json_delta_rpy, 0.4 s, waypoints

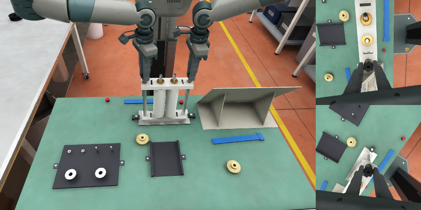R 445 -103 1051, 0 -1 -100, -92 -39 0, 28. L 445 97 1052, 1 0 -100, -100 -9 0, 28. Base. Camera 1111 -111 1602, -67 7 -74, 7 100 4

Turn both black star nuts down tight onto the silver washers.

{"right": {"position": {"x": 0.3, "y": 0.1, "z": 0.9}, "rotation": {"roll": 0.1, "pitch": 0.1, "yaw": -2.5}, "grip": 0.00}, "left": {"position": {"x": -0.8, "y": -0.3, "z": -0.6}, "rotation": {"roll": 0.0, "pitch": 0.1, "yaw": 0.2}, "grip": 0.00}, "base": {"forward": -0.1, "left": -0.7, "turn_left": -0.1}}
